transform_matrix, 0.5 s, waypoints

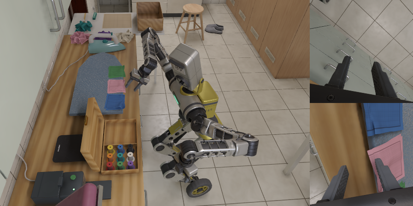R 345 -164 91, 55 -11 -83, 82 -15 56, 50. L 248 468 64, 0 0 -100, -26 97 0, 40. Base. Camera 572 1003 1128, -22 -68 -70, -96 29 3
right matrix: 0.186 0.816 0.547 0.345 0.982 -0.150 -0.111 -0.164 -0.009 0.558 -0.830 0.091; gripper: 0.050
left matrix: -0.966 -0.260 0.002 0.248 -0.260 0.966 -0.002 0.468 -0.002 -0.003 -1.000 0.064; gripper: 0.040
base: 0.000 0.000 0.000

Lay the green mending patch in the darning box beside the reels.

right matrix: 0.168 0.820 0.547 0.316 0.985 -0.123 -0.118 -0.341 -0.030 0.558 -0.829 0.089
left matrix: -0.966 -0.260 0.002 0.247 -0.260 0.966 -0.001 0.468 -0.002 -0.002 -1.000 0.065
